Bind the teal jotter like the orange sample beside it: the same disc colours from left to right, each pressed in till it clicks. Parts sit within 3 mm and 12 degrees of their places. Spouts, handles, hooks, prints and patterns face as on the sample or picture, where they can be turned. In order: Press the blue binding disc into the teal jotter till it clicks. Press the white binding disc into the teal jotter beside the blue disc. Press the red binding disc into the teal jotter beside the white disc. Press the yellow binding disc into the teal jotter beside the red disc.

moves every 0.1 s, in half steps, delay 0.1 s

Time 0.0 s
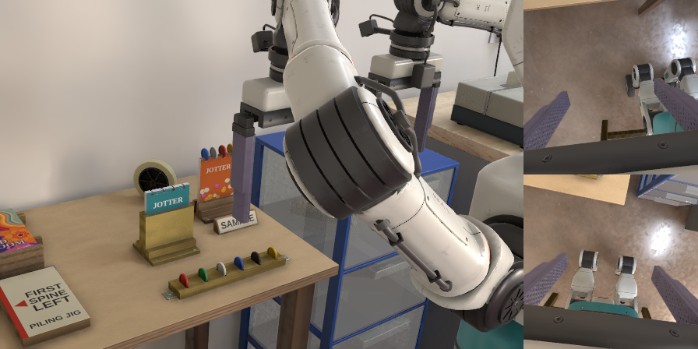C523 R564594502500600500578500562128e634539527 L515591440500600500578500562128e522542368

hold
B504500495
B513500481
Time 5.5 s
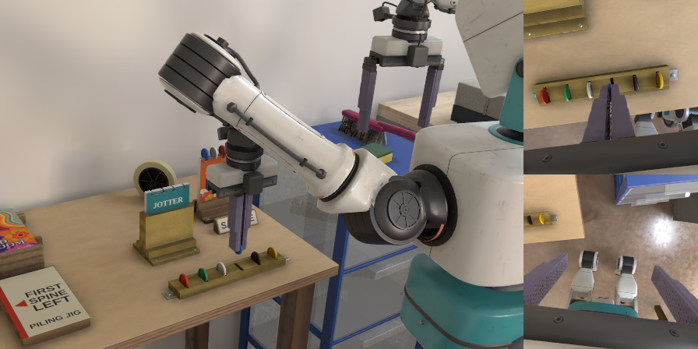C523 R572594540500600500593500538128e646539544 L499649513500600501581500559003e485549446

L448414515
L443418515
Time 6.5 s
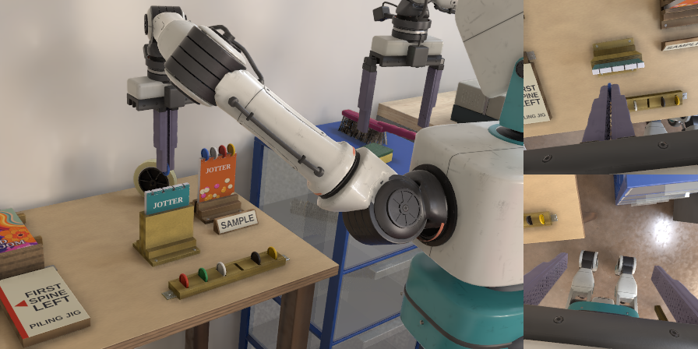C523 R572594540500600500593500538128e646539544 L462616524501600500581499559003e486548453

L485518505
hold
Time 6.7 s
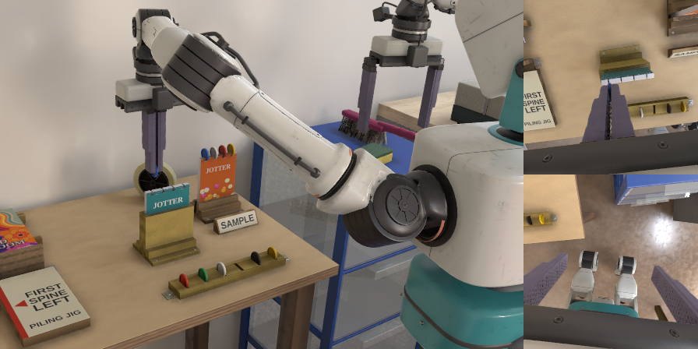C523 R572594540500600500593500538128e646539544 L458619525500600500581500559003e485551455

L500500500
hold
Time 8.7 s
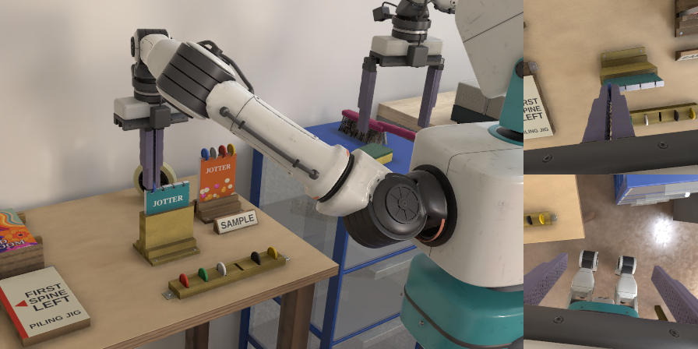C523 R572594540500600500593500538128e646539544 L457627525500600500581500558003e483554455

hold
L500506500
L500512500500500500510
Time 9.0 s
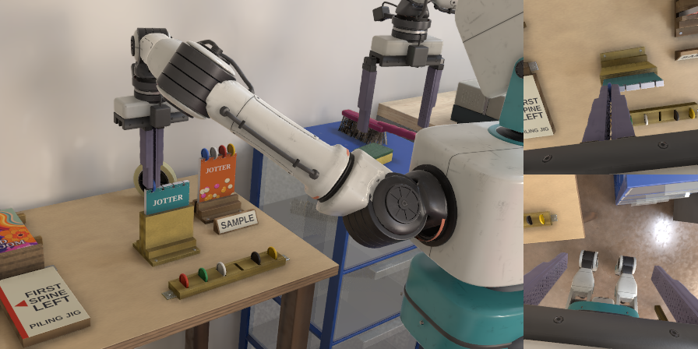C523 R572594540500600500593500538128e646539544 L457626525500600500581500558003e483553455

L500512500
hold
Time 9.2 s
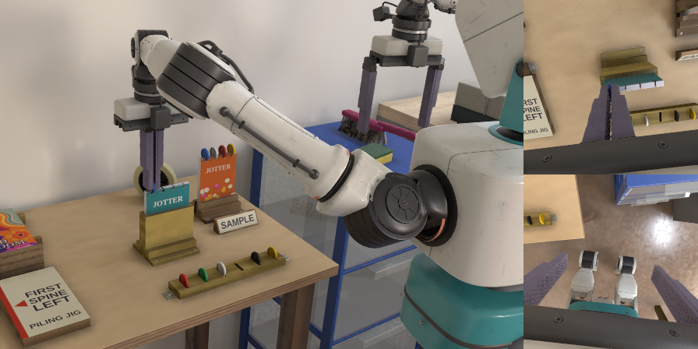C523 R572594540500600500593500538128e646539544 L457628525500600500581500558003e483554455

hold
L501496499
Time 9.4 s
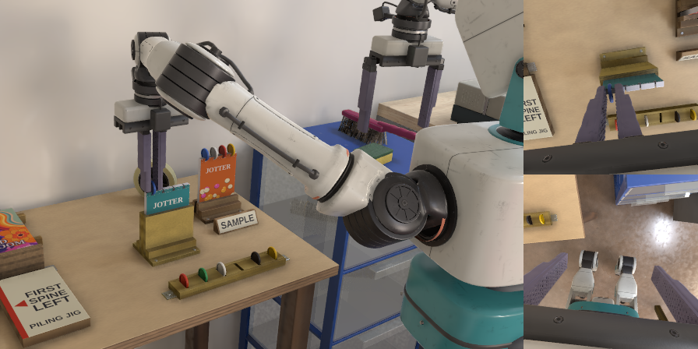C523 R572594540500600500593500538128e646539544 L457628525500600500581500558013e483554455

L503480494
L508464491
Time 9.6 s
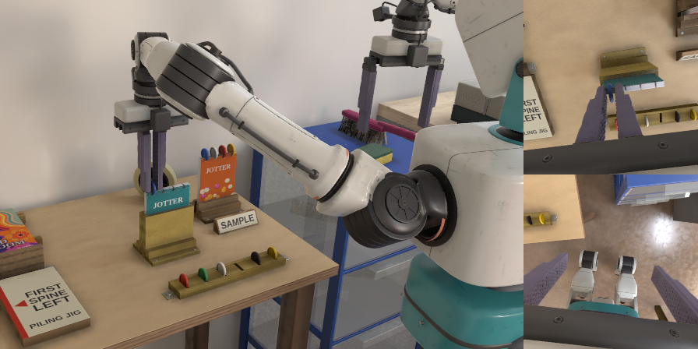C523 R572594540500600500593500538128e646539544 L457628525500600500581500558013e483554455

L523456484
L543458474
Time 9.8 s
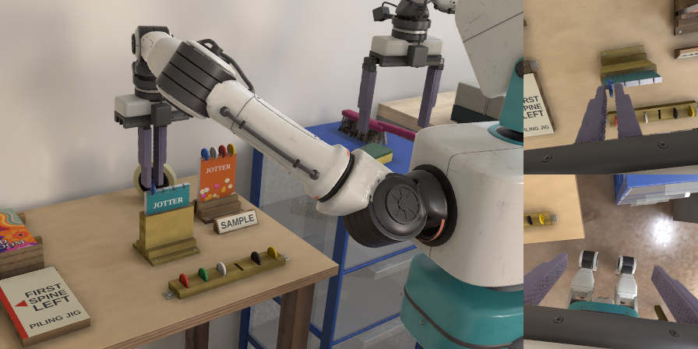C523 R572594540500600500593500538128e646539544 L458624524500600500581500558013e483553453

L564484466
L581516463499498499513
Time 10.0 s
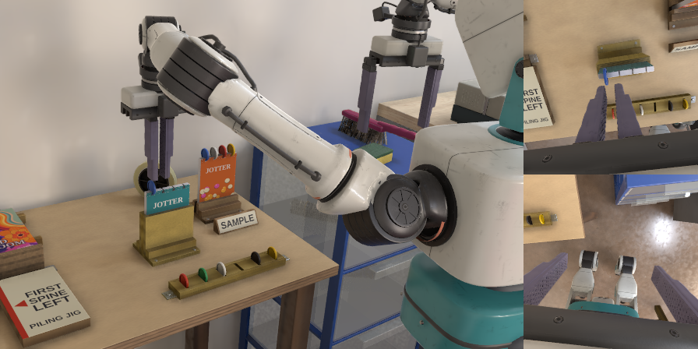C523 R572594540500600500593500538128e646539544 L462620521500600500581500558013e484550449

L582544461
L575560466
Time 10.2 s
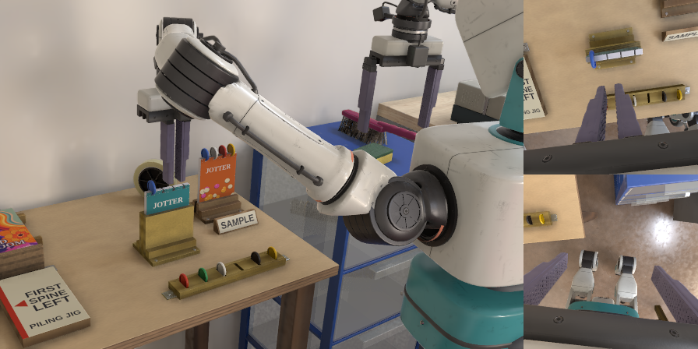C523 R572594540500600500593500538128e646539544 L471621517499600500581500559013e484550443

L565574471
L557582474
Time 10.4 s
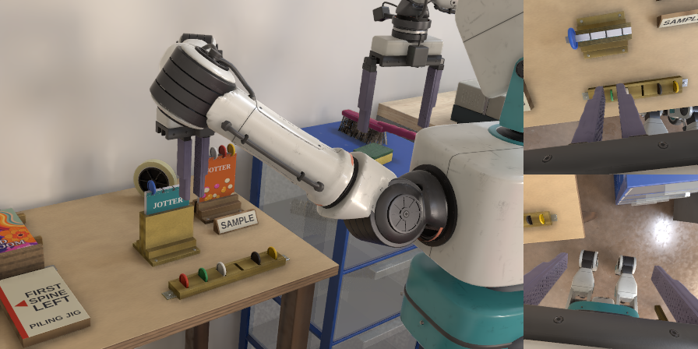C523 R572594540500600500593500538128e646539544 L479627513499600500581500559026e483552439

L550584475
L542578479
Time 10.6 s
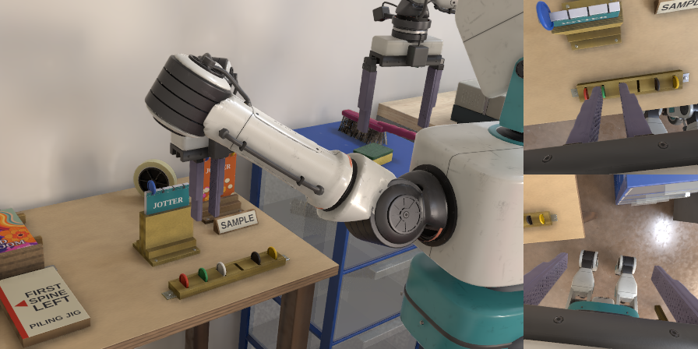C523 R572594540500600500593500538128e646539544 L486636511500600500581501559026e482554437

L531562485
L521542489e490518499
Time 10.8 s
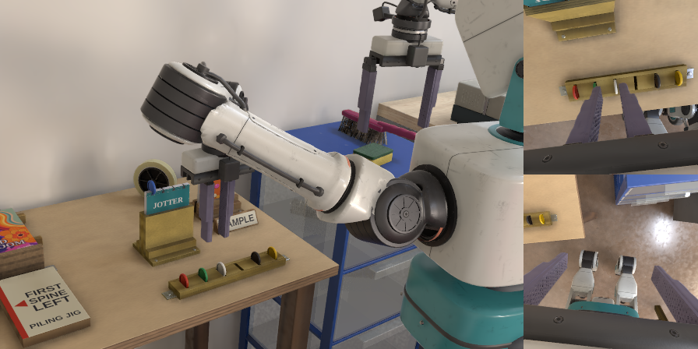C523 R572594540500600500593500538128e646539544 L490645508500600500581500559026e481556437

L511520494
hold
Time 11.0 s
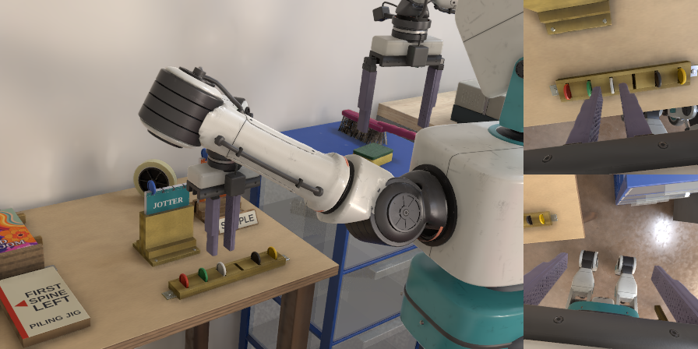C523 R572594540500600500593500538128e646539544 L493650507500600500581500559026e480558437

L500500500
hold
L500502500
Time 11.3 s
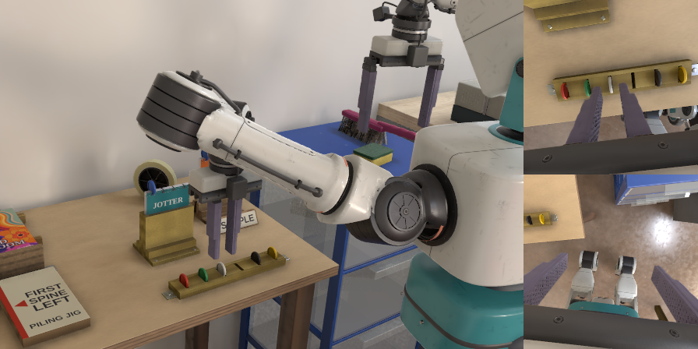C523 R572594540500600500593500538128e646538544 L493651507500600500581500559026e480559437

L500516500
L500534500
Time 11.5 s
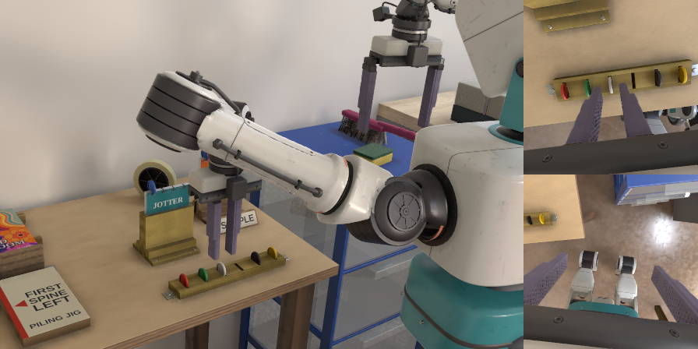C523 R572594540500600500593500538128e646538544 L493651507500600500581500559026e480559437

L500540500501502501500
L500538500
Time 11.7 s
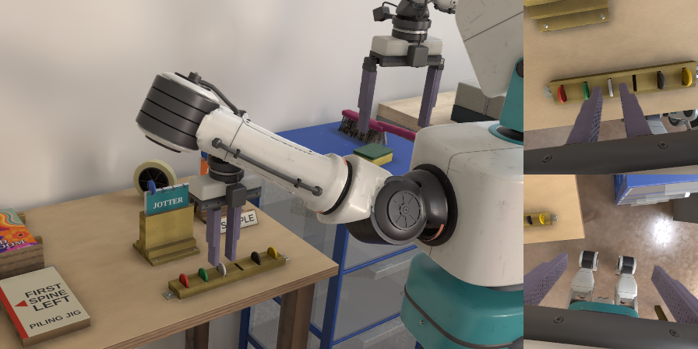C523 R572594540500600500593500538128e646538544 L493656507500600500581500559026e479560438

L500522500
hold
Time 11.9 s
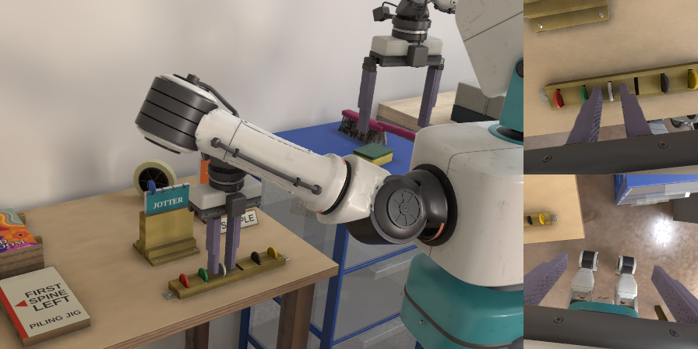C523 R572594540500600500593500538128e646538544 L493660507500600500581500558026e479560440

hold
L500500500500500500474
hold
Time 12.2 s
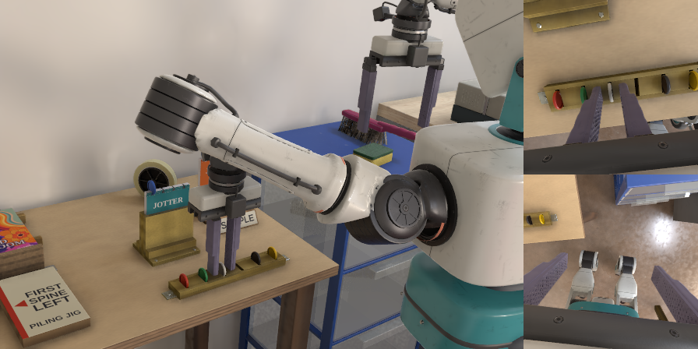C523 R572594540500600500593500538128e646538544 L493660507500600500581500558026e479561440

hold
hold
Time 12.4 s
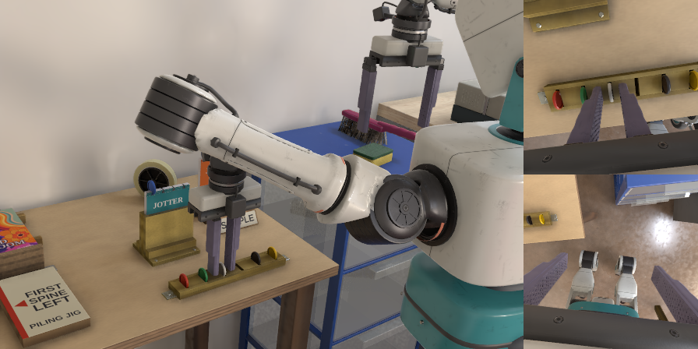C523 R572594540500600500593500538128e646538544 L493660507500600500581500558014e479561440

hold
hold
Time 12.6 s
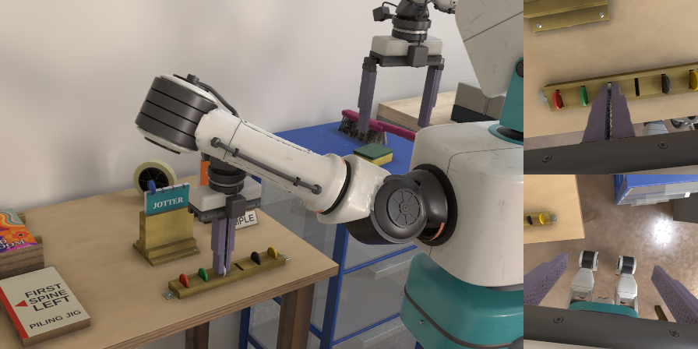C523 R572594540500600500593500538128e646538544 L493660507500600500581500558003e479561440

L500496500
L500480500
